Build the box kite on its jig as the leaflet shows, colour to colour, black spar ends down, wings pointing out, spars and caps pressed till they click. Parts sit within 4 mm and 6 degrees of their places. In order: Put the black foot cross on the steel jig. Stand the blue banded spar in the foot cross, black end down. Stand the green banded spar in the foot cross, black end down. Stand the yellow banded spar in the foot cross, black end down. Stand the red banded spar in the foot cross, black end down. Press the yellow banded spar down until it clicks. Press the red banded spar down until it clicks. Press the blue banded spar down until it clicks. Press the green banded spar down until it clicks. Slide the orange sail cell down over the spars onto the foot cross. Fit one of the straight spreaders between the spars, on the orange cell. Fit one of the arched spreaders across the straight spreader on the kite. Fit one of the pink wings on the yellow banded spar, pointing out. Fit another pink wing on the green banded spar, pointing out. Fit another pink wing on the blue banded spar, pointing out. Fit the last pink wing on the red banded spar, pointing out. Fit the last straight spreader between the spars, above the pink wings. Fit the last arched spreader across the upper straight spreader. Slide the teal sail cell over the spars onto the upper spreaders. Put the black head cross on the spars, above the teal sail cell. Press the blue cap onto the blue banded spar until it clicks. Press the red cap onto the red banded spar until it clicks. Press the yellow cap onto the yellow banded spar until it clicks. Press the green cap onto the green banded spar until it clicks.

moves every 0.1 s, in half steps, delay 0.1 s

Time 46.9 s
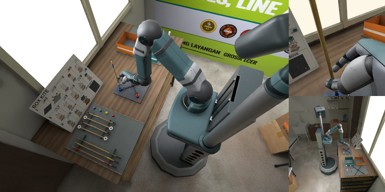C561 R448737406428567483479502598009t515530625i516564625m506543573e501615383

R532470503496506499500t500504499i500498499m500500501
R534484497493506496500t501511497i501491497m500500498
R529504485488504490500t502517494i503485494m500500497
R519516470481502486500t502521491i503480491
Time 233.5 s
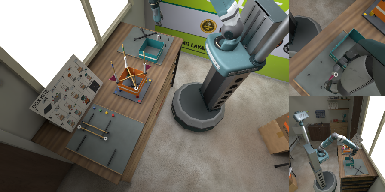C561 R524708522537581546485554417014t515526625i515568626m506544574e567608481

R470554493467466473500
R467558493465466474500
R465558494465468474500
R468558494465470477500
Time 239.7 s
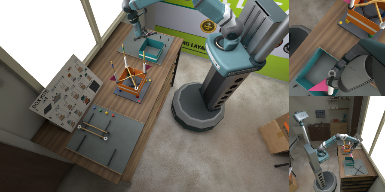C561 R493706485553571547478564427001t515534625i517558626m506542567e549620466

R465450424517542529500
R468450421513544530500
R469448420509544531500
R472448421505544534500
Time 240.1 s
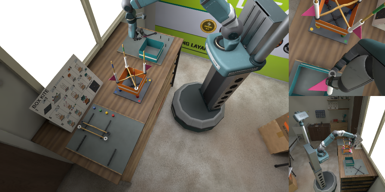C561 R487697470551576540448565444001t515534625i517558626m506542567e556610457

R474448419500546533500
R477448417495546534500
R479450416493544533500
R481450416487542532500
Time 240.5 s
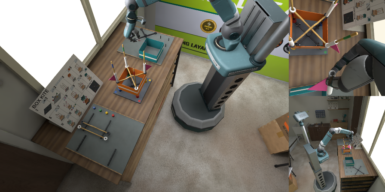C561 R480685450541588523417546470001t515534625i517558626m506542567e565601450

R483448415483542531500
R487450414479542531500
R493450412475540529500
R499450410472538529500
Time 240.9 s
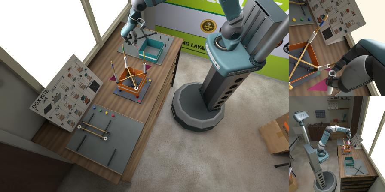C561 R476675432524597501403524493001t515534625i517558626m506542567e575594445

R507452407468536527500
R511454406462534526500
R513454405460532523500
R514456409459528522500
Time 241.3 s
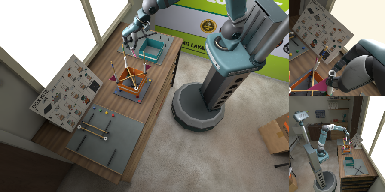C561 R477665412501596474401506515001t515534625i517558626m506542567e587589442

R513460418461524517500
R511468432465518514500
R506480452476512508500
R505492471485506504500
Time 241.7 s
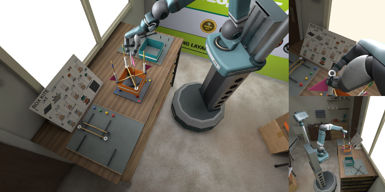C561 R478657396485586451405500530001t515534625i517558626m506542567e594586441

R503498485
R502500493496500501500
R500500497498500501500
R500500500
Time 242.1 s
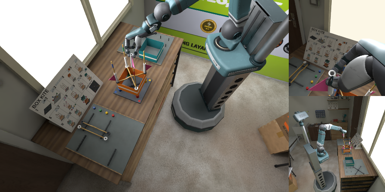C561 R479656393483583447405501532001t515534625i517558626m506542567e595586441

R498502501
R498512501499502496500
R498520501497506492500
R500520500
R500516500
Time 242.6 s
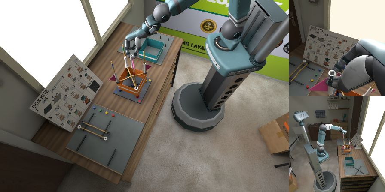C561 R478658393484583446406503533001t515534625i517558626m506542567e594586440

R501514502
R500514500
R500518500
R500518500
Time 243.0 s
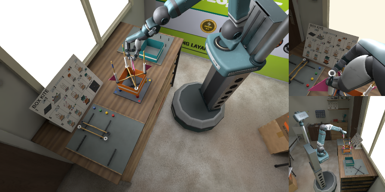C561 R478661393484583446406504534001t515534625i517558626m506542567e593587440

R500512500
hold
hold
R501500502
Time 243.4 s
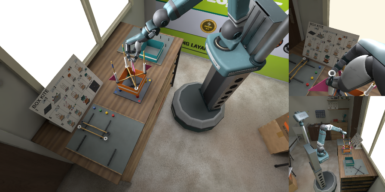C561 R478664393484583446406504534001t515534625i517558626m506542567e592587440

R501502502
R500516500502496503500
R499532498508492507500
R499554498508490504500
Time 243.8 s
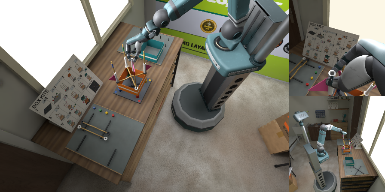C561 R479665393484583447406503533001t515534625i517558626m506542567e592587440

R499570498510492500500
R499578498510492497500
R499580498510492497500
R500580500
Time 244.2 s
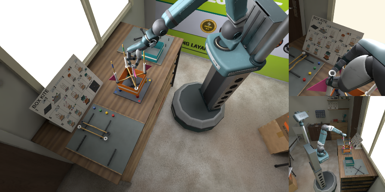C561 R478676393486586451404500527001t515534625i517558626m506542567e586589438

R500578500503498500500
R498578501
R498578501
R500568503
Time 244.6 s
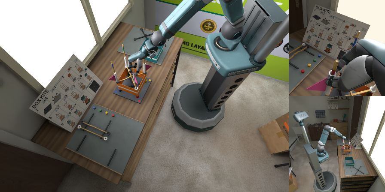C561 R478695393489588454403500524001t515534625i517558626m506542567e577594435

R501552502
R501538502
R500530500
R500526500
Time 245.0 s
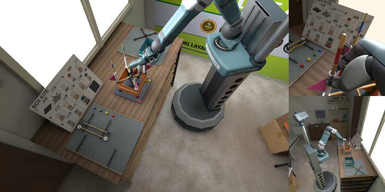C561 R478707393488588454403500524001t515534625i517558626m506542567e571599432

R500524500
hold
hold
hold
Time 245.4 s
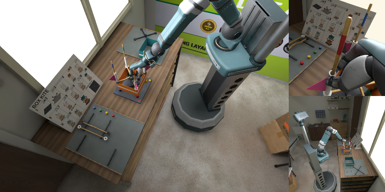C561 R478712393488588454403500524001t515534625i517558626m506542567e568601432

hold
R498502501t500505499i500496499
Rt499500500i500499500
Rt500498500i500502500
Rt500496500i500504500
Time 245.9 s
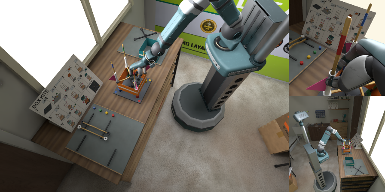C561 R478712393488588454403500524002t515533625i516558626m506542567e568601432

Rt500491499i499510499m500500502
hold
Rt500496500i499506500
Rm501500502
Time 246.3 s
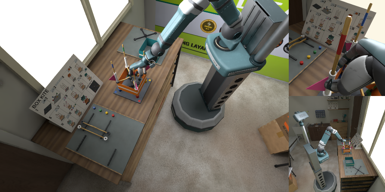C561 R478712393488588454403500524013t515526624i516566625m506542568e568601432

Ri499500500m501500502
Rt500501500m500500502
Ri500499500m500500502
Rm500500502
Ri500499500
R502488506t500498500i500502500m500501502
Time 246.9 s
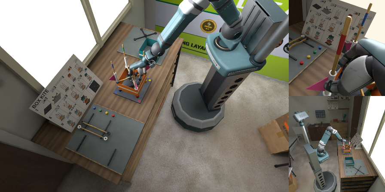C561 R478712393488588454403500524014t515526625i515568626m506542571e568601432

R504466515500502500500
R502452529502504499500
R497452542502506496500m500501501
R485460559504510495500m500501501
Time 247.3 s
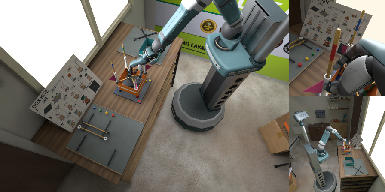C561 R479708395488588454403500525017t515524625i515570626m506543573e572598434

R475470577502514493500
R477488593502516493500
R483510603502518496500
R494532610500522500500
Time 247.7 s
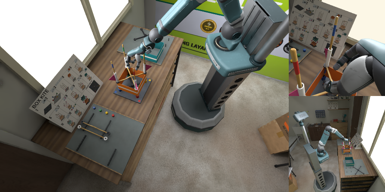C561 R475700408488589457406503533018t515524625i515570626m507543574e574595439

R507548615498524504500
R522554619498526504500
R532554619498526507500
R541550620498528507500
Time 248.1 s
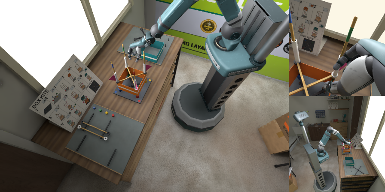C561 R476709434479589459413503550018t515524625i515570626m507543574e571596446

R545546622496528505500
R549542621498530504500
R551538620498530504500
R551536620496532505500
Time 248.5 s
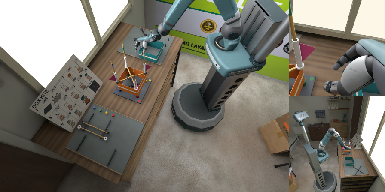C561 R484718458468587462425501566018t515524625i515570626m507543574e569598455

R554536620496532505500
R555534622499532506500
R555534622499532506500
R553532616498532504500
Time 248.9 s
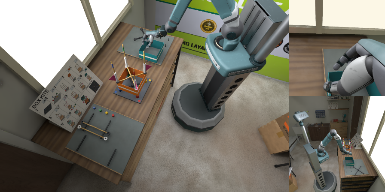C561 R495725482456584469442500582018t515524625i515570626m507543574e568601466

R550530608498530504500
R542524591499526506500
R531518567501518504500
R519512541501510502500
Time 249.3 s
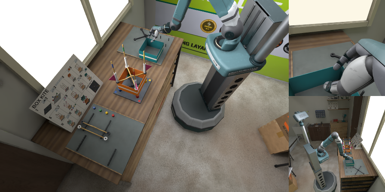C561 R504731503447582477460500592018t515524625i515570626m507543574e567606477

R510504520500506500500
hold
hold
hold
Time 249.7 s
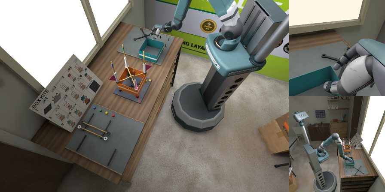C561 R506733508446582480465500594018t515524625i515570626m507543574e567607480

B499500503
B497500511
B493500523
R499500498 B488500535
